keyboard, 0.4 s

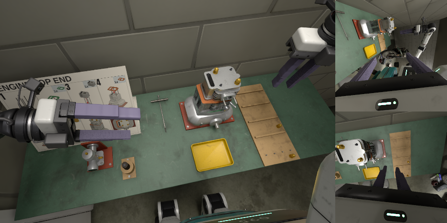R 351 411 302, 0 100 0, 100 0 -8, 32. L -85 373 146, 93 34 13, 34 -94 6, 110. Base. Camera 708, 1 90 44, 100 -1 0

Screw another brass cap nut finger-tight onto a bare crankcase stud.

R> d61 f59 s11 q8
